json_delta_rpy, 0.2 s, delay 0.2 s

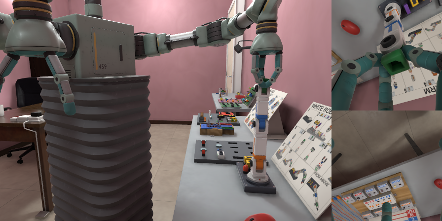R 329 -381 349, 0 0 -100, 49 87 0, 142, tips 0 -82 147, 71 41 147, -71 41 147. L 613 163 361, 4 -4 -100, -41 91 -5, 14, tips 0 30 145, 5 -6 146, -5 -6 146. Base. Camera 763 -602 413, -56 81 -18, 82 57 -2

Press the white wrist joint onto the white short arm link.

{"left": {"grip": 0.27, "thumb": {"thumb_x": 0.0, "thumb_y": -0.3, "thumb_z": 0.0}, "index": {"index_x": 1.9, "index_y": -1.0, "index_z": -1.7}, "middle": {"middle_x": -2.3, "middle_y": -1.0, "middle_z": -1.5}}}
